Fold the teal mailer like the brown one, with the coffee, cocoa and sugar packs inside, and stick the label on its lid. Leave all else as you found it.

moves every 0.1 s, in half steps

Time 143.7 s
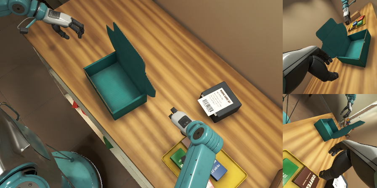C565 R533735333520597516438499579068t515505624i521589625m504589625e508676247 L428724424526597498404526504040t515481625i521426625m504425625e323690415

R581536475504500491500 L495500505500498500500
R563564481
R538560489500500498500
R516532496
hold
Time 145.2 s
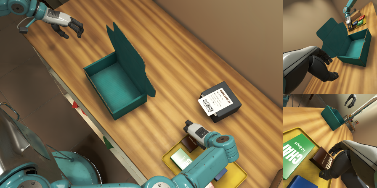C565 R547760329510599508439500579068t515505624i521589625m504589625e506688269 L428724424526597499403526503040t515481625i521426625m504425625e322690415

hold
R500500498
Rt500503500i500499500m500499500
Rt500507500i500495500m500495500
hold
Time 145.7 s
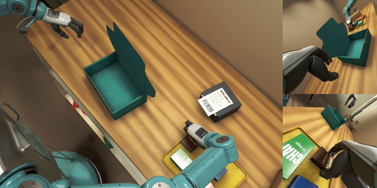C565 R547760329511599508439500579061t515509624i521586625m504586625e506688269 L428724424526597499403526503040t515481625i521426625m504425625e322690415

Rt500506500i500495500m500495500
Rt500505500i500495500m500495500
Rt500505500i500495500m500495500
Ri500495500m500495500
Rt500500501i500499500m501500500
Rt500507500i500497500m500499500
Rt501514499i500493500m500497500
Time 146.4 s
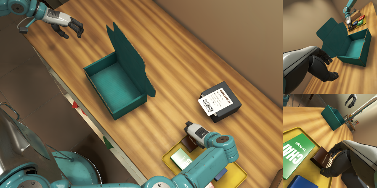C565 R547760329511599508439500579052t515513625i521581625m504581625e506688269 L428724424526597499403526503040t515481625i521426625m504425625e322690415

Rt501517497i500491499m500495499
Rt501515498i500490499
Rt501516498i500488499m500493499
R500490500
R500474500
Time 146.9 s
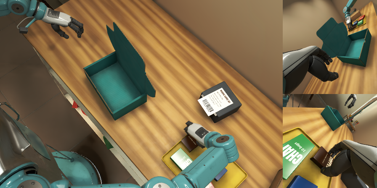C565 R548758329511599508439500579049t516516625i521579626m504580625e507688269 L428724424526597499403526503040t515481625i521426625m504425625e322690415

R502450500i500489498
R500430500e513460472
R500414500
R500406500
R500428500
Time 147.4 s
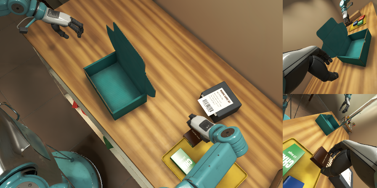C565 R548738329511599509439500579049t516515625i521579625m504580625e509678261 L428724424526597499403526503040t515481625i521426625m504425625e322690415

R500466500
hold
R500500500
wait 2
R484500506500510500500
R457500514498524500500
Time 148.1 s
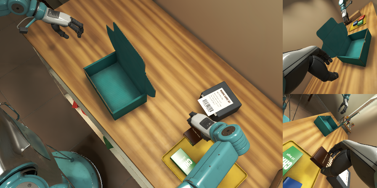C565 R547736329511599508441500581049t516515625i521579625m504580625e509677259 L428724424526597499403526503040t515481625i521426625m504425625e322690415

R438500518500532500500
R434498518500536500500
R433498520500536500500e494480457
R433498522502536500500
R433498520501536502500
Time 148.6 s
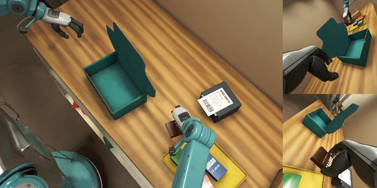C565 R530736335514599503470501595049t516515625i521579625m504580625e508673246 L428724424526597499403526503040t515481625i521426625m504425625e322690415

R433498520501536502500
R433498522501536502500
R433498520500538502500
R433498520500538500500
R435498521500536500500
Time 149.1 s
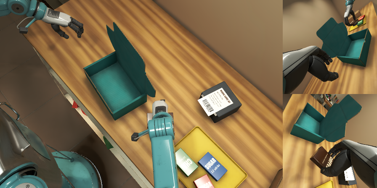C565 R512735340514599499502501600049t516515625i521579625m504580625e508672246 L428724424526597499403526503040t515481625i521426625m504425625e322690415

R435498521502536500500
R437498521500538500500
R436498523500538500500e506518557
R436498523502538500500e504518565
R436498523502536500500
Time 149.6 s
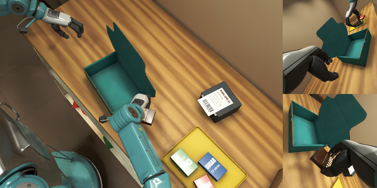C565 R495735346513599495535500594049t516515625i521579625m504580625e509677258 L428724424526597499403526503040t515481625i521426625m504425625e322690415

R438500524500536500500
R448502534500536500500
R461504548500536500500
R469506558500538502500
R472508561500538502500e469516601
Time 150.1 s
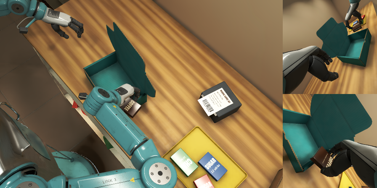C565 R482736356510599492564500576049t516515625i521579625m504580625e506685282 L428724424526597499403526503040t515481625i521426625m504425625e322690415

R474508562500536500500
R474510562500534498500
R475526558500528500500
R477548550500518500500
R483570535500510500500
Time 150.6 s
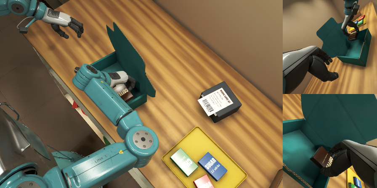C565 R476742372507599488583501556049t516515625i521579625m504580625e494690303 L428724424526597499403526503040t515481625i521426625m504425625e322690415

R489586518e469536515
R495582505e479532503
R498564501e486526499
R500540500
hold
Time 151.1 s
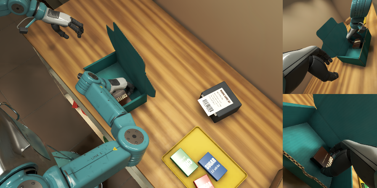C565 R474760374507599488584501554049t516515625i521579625m504580625e489698305 L428724424526597499403526503040t515481625i521426625m504425625e322690415

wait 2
Rt501516497i499491499
Rt500508499i500496500m500498500
Rt500499500i501500500m500501500
Ri500501500
Rt500499500i500501500m500501500
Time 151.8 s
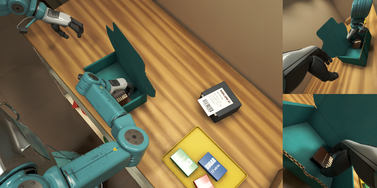C565 R474760374507599489584500555053t515513625i521581625m504581625e489698305 L428724424526597499403526503040t515481625i521426625m504425625e322690415

R500502500t500499500i500502500m500502500
Rt500497500i500503500m500504500
Rt500491500i500508500m500508500
Rt500492500i500506500m500506500
Rt500495500m500503500
hold
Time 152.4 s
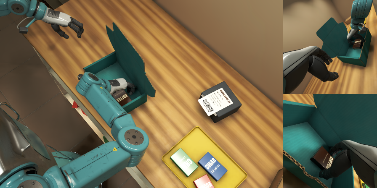C565 R474760374507599489584500555068t515505625i521588625m504589625e489698305 L428724424526597499403526503040t515481625i521426625m504425625e322690415

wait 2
Rt500501500
hold
R500482500
R500456500
R502432499
R505416495
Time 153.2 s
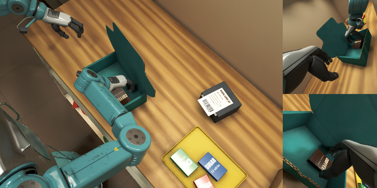C565 R474752374507599489584500555068t515505625i521588625m504589625e491695305 L428724424526597499403526503040t515481625i521426625m504425625e322690415

R511414480e527458492
R520426462500502500500e535460474
R530448437
R537472418502504500500
R541488409501504502500
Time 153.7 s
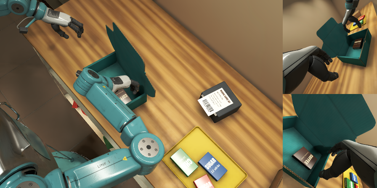C565 R480736361507599490585499553068t515505625i521588625m504589625e500688294 L428724424526597499404526503040t515481625i521426625m504425625e322690415

R546496408501504502500
R555498413501504502500e534484397
R565498419502506500500e529476392
R573500423502506500500e519472389
R574500426503504503500
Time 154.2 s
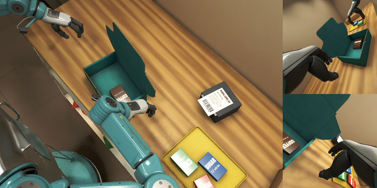C565 R493735341505600492587500550068t515505625i521588625m504589625e508683266 L428724424526597499404526503040t515481625i521426625m504425625e322690415

R576500426503504503500
R576500428502506500500
R576502428502506500500
R576502428503504503500
R578500427503504503500
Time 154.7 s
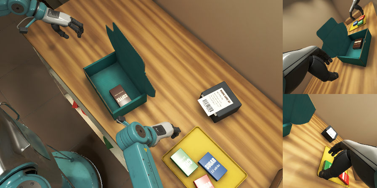C565 R515735319503600495589500546068t515505625i521588625m504589625e505676238 L428724424526597499404526503040t515481625i521426625m504425625e322690415

R576500426504504501500
R576500426504506501500
R576500426
R576500426502504500500
R578500429504504501500
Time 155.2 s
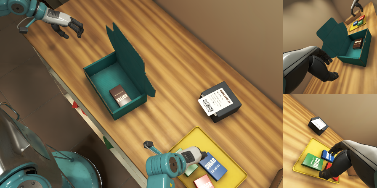C565 R535735299501600498590500543068t515505625i521588625m504589625e496668221 L428724424526597499404526503040t515481625i521426625m504425625e322690415

R575504430504506501500
R570514433
R558536442502504500500
R546562456
R528560472
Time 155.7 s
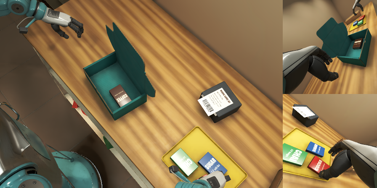C565 R552742283500600500592500539068t515505625i521588625m504589625e493667216 L428724424526597499404526503040t515481625i521426625m504425625e322690415

R511530488500500500500
hold
hold
R500504500t500499500
R503524497500496500500t500501500i500499500
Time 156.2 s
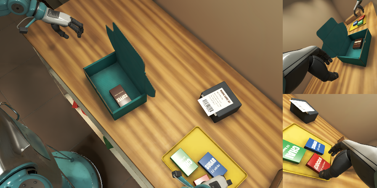C565 R554746282500600500592500540068t515505625i521588625m504589625e494668217 L428724424526597499403526503040t515481625i521426625m504425625e322690415

R503544495500492500500t500506500i500496500m500498500
R503548495500492500500t500500499i500499500m500499500
R502542499500494500500t500506500i500496500m500497500
R502538499t500499500i500501500m500499500
R500534500
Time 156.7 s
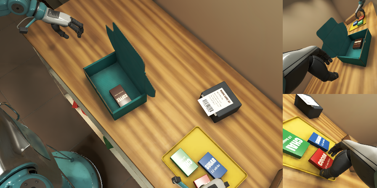C565 R554758281500600500590500545061t515510624i521585625m504586625e496671220 L428724424526597499403526503040t515481625i521426625m504425625e322690415

R500520500
hold
Rt500499500
hold
Rt500502500i500497500m500497500
Rt500504500i500495500m500495500
Rt500505500m500495500
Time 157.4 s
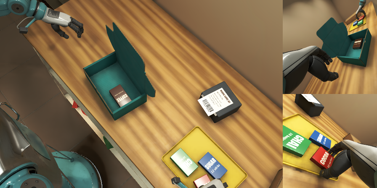C565 R554760281500600500590500544060t515508624i521584625m504584625e496672221 L428724424526597499403526503040t515481625i521426625m504425625e322690415

Ri500495500m500495500
Rt500505500i500495500m500495500
Ri500495500m500495500
Rt500499500i500495500m500498500
Rt500505500i500497500
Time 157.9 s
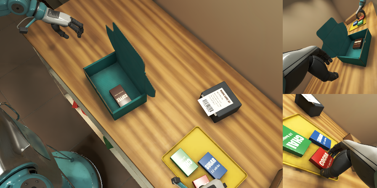C565 R554760281500600500590500544052t515510625i521578626m504578626e496672221 L428724424526597499403526503040t515481625i521426625m504425625e322690415

Rt501512499i499494499m500497499
Rt501518498i499492499m500495499
Ri499491499
Rt501517498i500489499m500493499
R500496500i500489498
R500482500
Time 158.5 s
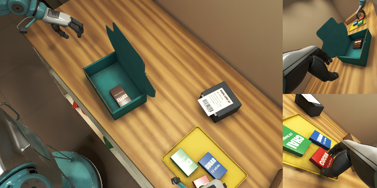C565 R554759281500600500590500544049t515513624i521577625m504577626e496672221 L428724424526597499403526503040t515481625i521426625m504425625e322690415

R500464500
R500442500
R500424500
R500410500
R500410500
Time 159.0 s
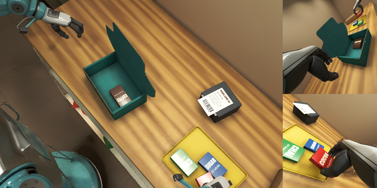C565 R554741281500600500590500544049t515513624i521577625m504577626e493666216 L428724424526597499403526503040t515481625i521426625m504425625e322690415

R500442500
hold
hold
hold
R468500531
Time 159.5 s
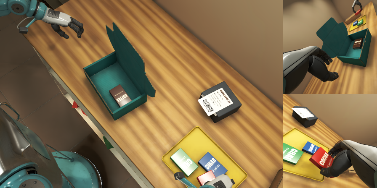C565 R554736281500600500590500544048t515513624i521577625m504577626e491664214 L428724424526597499403526503040t515481625i521426625m504425625e322690415

R435498564500498500500
R419498579
R419498579500498500500
R421498577500496500500
R421500577
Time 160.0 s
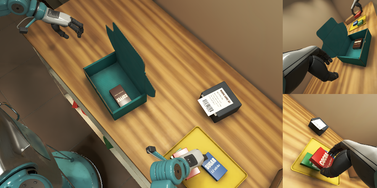C565 R533736302500600500588500547048t515513624i521577625m504577626e495668219 L428724424526597499403526503040t515481625i521426625m504425625e322690415

R419500577500498502500t500517498
R419498577500498502500
R420498575500496500500e531534567
R421498575500496500500
R421498577
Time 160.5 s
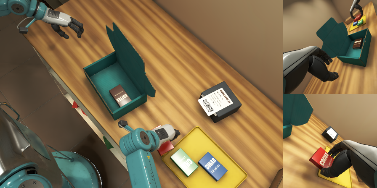C565 R512735322500600500587500549048t515513624i521577625m504577626e504678236 L428724424526597499403526503040t515481625i521426625m504425625e322690415

R419498577500498502500
R419498577500496500500
R421498577e506536609
R421500577500498500500e499532613
R422500580500496500500e488530614
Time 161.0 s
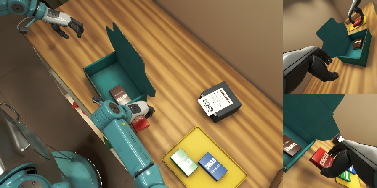C565 R491735343500600500586500550048t515513624i521577625m504577626e506688264 L428724424526597499403526503040t515481625i521426625m504425625e322690415

R430500583e480526613
R437502589e472520611
R444504593502498500500e463516606
R447504596502496500500e458510601
R447506596e454506596
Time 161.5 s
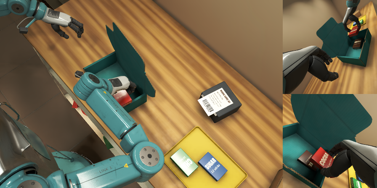C565 R477736365500600500585500552048t515513624i521577625m504577626e499694293 L428724424526597499403526503040t515481625i521426625m504425625e322690415

R447506596500496500500e446502592
R449506597e441498586
R450512593e437498577
R457532580502498500500e439506561
R466554564
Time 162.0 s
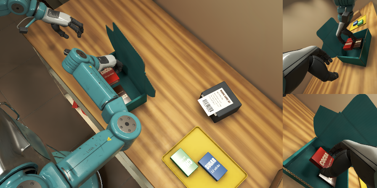C565 R463741391500600499584500554048t515513624i521577625m504577626e483694315 L428724424526597499403526503040t515481625i521426625m504425625e322690415

R478578538
R490590516
R497580503
R500558500
R502532499
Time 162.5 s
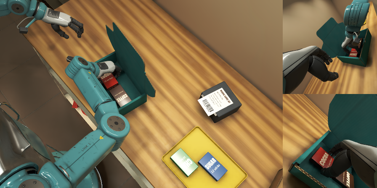C565 R460760395500600500584500554048t515513624i521577625m504577626e474702317 L428724424526597499403526503040t515481625i521426625m504425625e322690415

hold
hold
hold
R500500500t501513498i500493499m500495498
Rt500504500i500497500m500498500
Rt500499500i500501500m500501500
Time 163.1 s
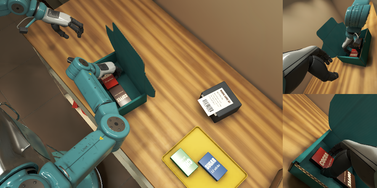C565 R461760395500600500584500554049t515512624i521577625m504577625e474703317 L428724424526597499403526503040t515481625i521426625m504425625e322690415

Rt500499500i500501500m500502500
Rt500499500i500502500m500502500
Rt500498500i500502500m500502500
Rt500495500i500506500m500506500
Rt500492500i500509500m500510500
Rt500495500i500508500
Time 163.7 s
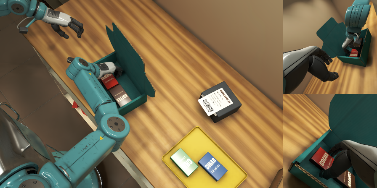C565 R460760395500600500584500554063t515506625i521585625m504585626e474702317 L428724424526597499403526503040t515481625i521426625m504425625e322690415

hold
Rt501500500m501501500
hold
Rt500501500
hold
R500496500
R500472500e511482505
R500444500
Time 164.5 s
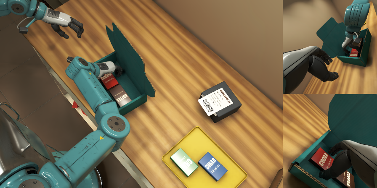C565 R460758395500600500584500554069t515504625i521589625m504589626e475701317 L428724424526597499403526503040t515481625i521426625m504425625e322690415

R503418497
R507408487
R518418467
R532438446498498500500e554476464
R544466424498496500500e564486440
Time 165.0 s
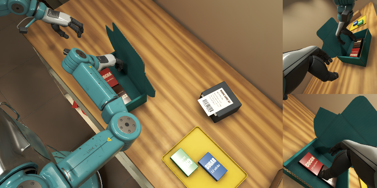C565 R464738388500600500584500555069t515504625i521589625m504589626e485694313 L428724424526597499404526503040t515481625i521426625m504425625e322690415

R549486411500496500500e567496422
R551496403500496500500e563502411
R551498401498496501500e557498405
R553498402498496501500e550494399
R553498404498496500500e543488393
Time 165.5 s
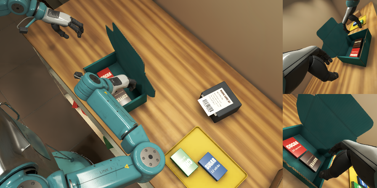C565 R476735366500600501582500558069t515504625i521589625m504589626e501693289 L428724424526597499404526503040t515481625i521426625m504425625e322690415

R558500407498496500500e536484389
R564500415500496500500e529476385
R578500427500496500500
R588500437
R593500443498496501500
